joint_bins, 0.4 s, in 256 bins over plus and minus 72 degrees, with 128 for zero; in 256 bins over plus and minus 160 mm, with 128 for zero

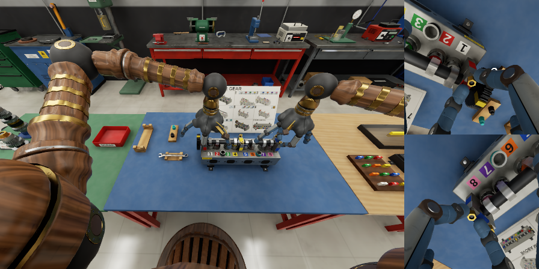R joints 63 100 -90 120 98 -85 48, 582 -292 182, 0 0 -100, 99 15 0, 17, tips 0 -18 178, 119 0 176, 0 18 179, -116 0 177. L joints 34 105 -93 123 101 -84 84, 522 70 180, -2 9 -100, -100 6 2, 18, tips 0 19 179, 117 0 176, 0 -19 178, -118 0 176. Torso joints 266. Base. Head 10 48. Camera 114 12 688, 65 12 -75, 18 -98 0

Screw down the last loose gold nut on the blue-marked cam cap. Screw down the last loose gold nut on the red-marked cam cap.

128 124 130 128 126 125 63 24 128 128 128 145 128 117 128 128 128 108 128 116 127 133 125 128 130 133 197 25 128 128 128 142 128 118 128 128 128 114 128 118 129 128 128 128 128 128
